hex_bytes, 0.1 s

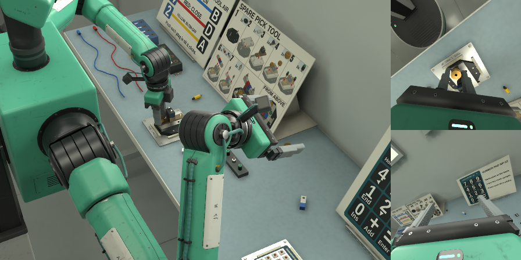R 151 765 933, 72 40 57, 46 34 -82, 110. L -138 1190 1497, 1 100 0, 30 0 95, 28. Base. Camera 2125, -1 64 77, 100 2 0

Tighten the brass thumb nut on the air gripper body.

8008008008008008000007FE8047AE7F9811596BE5800800800
